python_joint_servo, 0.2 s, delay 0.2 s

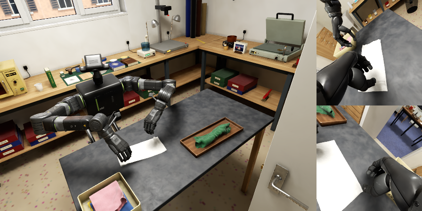R joints 120 36 -101 86 95 -62 37, 604 -120 98, -14 10 -99, 95 30 -10, 29, tips 15 25 124, 21 69 125, 4 69 125, -13 69 121, -28 71 109. L joints 100 39 -73 87 112 -75 -34, 530 98 92, -2 -4 -100, -12 99 -4, 26, tips 15 -27 124, 21 -67 125, 4 -67 125, -13 -68 121, -27 -70 109. Torso joints 179. Base. Camera 1292 -344 823, -70 47 -54, 59 80 -8
right.servo_j([2.094, 0.624, -1.763, 1.496, 1.651, -1.090, 0.641])
right.gripper.move(0.029)
right.move_thumb(0.015, 0.025, 0.124)
right.move_index(0.021, 0.069, 0.125)
right.move_middle(0.004, 0.069, 0.125)
right.move_ring(-0.013, 0.069, 0.121)
right.move_little(-0.028, 0.071, 0.109)
left.servo_j([1.738, 0.676, -1.268, 1.518, 1.952, -1.314, -0.593])
left.gripper.move(0.026)
left.move_thumb(0.015, -0.027, 0.124)
left.move_index(0.021, -0.067, 0.125)
left.move_middle(0.004, -0.067, 0.125)
left.move_ring(-0.013, -0.068, 0.121)
left.move_little(-0.027, -0.070, 0.109)
torso.move(0.179)
base.move(0.000, 0.000, 0.000)

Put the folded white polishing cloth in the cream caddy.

right.servo_j([2.057, 0.652, -1.715, 1.456, 1.744, -1.033, 0.387])
right.gripper.move(0.028)
right.move_ring(-0.013, 0.068, 0.121)
left.servo_j([1.781, 0.714, -1.299, 1.635, 1.835, -1.209, -0.248])
left.move_thumb(0.015, -0.026, 0.124)
